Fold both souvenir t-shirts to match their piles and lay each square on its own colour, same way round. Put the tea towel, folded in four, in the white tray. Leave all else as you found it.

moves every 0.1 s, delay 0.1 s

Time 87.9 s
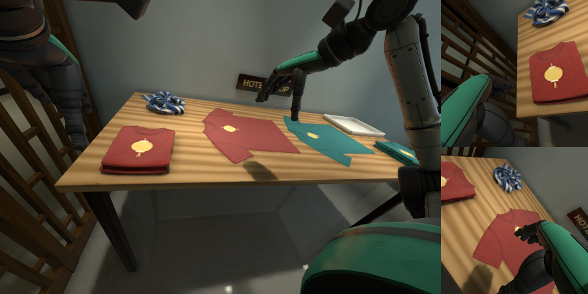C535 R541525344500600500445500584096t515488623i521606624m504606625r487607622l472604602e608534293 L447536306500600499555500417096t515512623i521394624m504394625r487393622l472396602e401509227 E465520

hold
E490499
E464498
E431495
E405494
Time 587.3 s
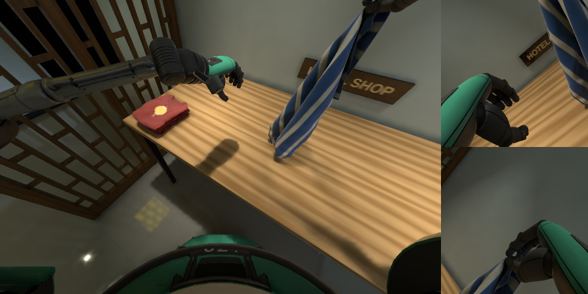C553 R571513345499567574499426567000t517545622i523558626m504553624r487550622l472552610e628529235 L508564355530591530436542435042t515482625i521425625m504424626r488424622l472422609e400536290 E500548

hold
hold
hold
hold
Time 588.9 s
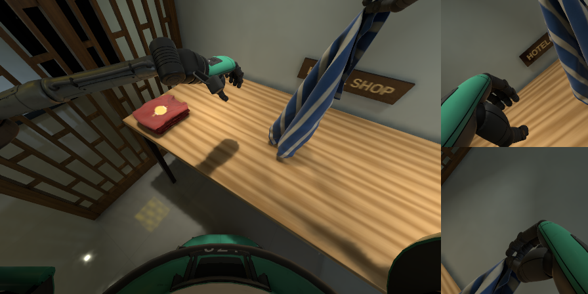C553 R571513345499567574499426567000t517545622i523558626m504553624r487550622l472552610e628529235 L508564355530591530436542435042t515482625i521425625m504424626r488424622l472422609e400536290 E500548

hold
hold
hold
hold
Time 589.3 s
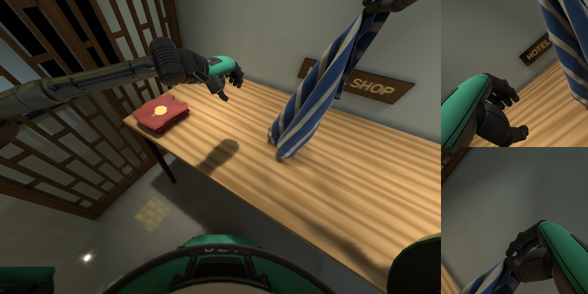C553 R571513345499567574499426567000t517545622i523558626m504553624r487550622l472552610e628529235 L508564355530591530436542435042t515482625i521425625m504424626r488424622l472422609e400536290 E500548

hold
hold
hold
hold
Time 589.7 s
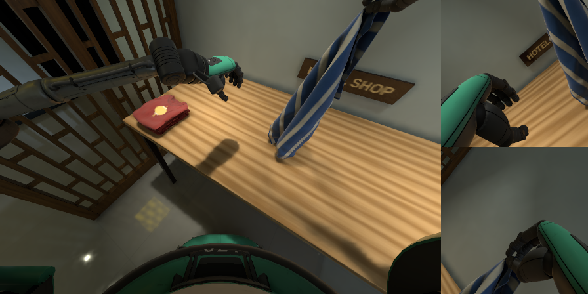C553 R571513345499567574499426567000t517545622i523558626m504553624r487550622l472552610e628529235 L508564355530591530436542435042t515482625i521425625m504424626r488424622l472422609e400536290 E500548

hold
hold
hold
hold
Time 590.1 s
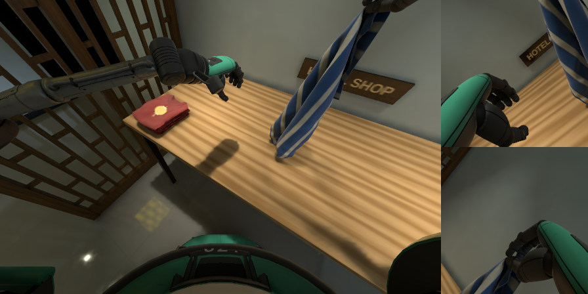C553 R571513345499567574499426567000t517545622i523558626m504553624r487550622l472552610e628529235 L508564355530591530436542435042t515482625i521425625m504424626r488424622l472422609e400536290 E500548

hold
hold
hold
hold
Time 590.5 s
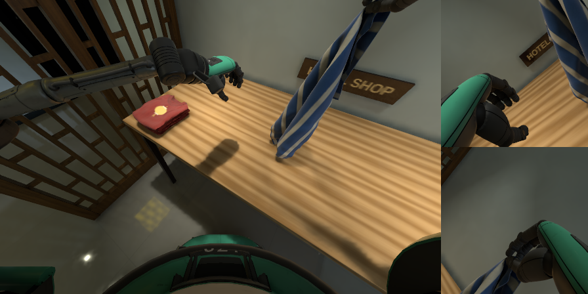C553 R571513345499567574499426567000t517545622i523558626m504553624r487550622l472552610e628529235 L508564355530591530436542435042t515482625i521425625m504424626r488424622l472422609e400536290 E500548

hold
hold
hold
hold
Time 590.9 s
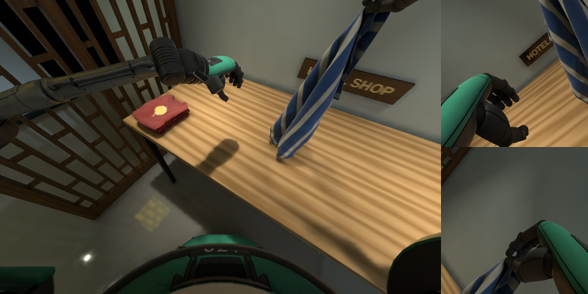C553 R571513345499567574499426567000t517545622i523558626m504553624r487550622l472552610e628529235 L508564355530591530436542435042t515482625i521425625m504424626r488424622l472422609e400536290 E500548

hold
hold
hold
hold
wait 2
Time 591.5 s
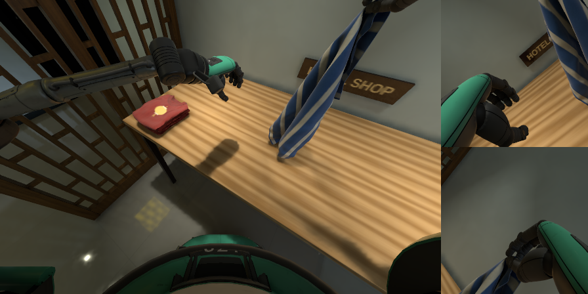C553 R571513345499567574499426567000t517545622i523558626m504553624r487550622l472552610e628529235 L508564355530591530436542435042t515482625i521425625m504424626r488424622l472422609e400536290 E500548

hold
hold
hold
hold
hold
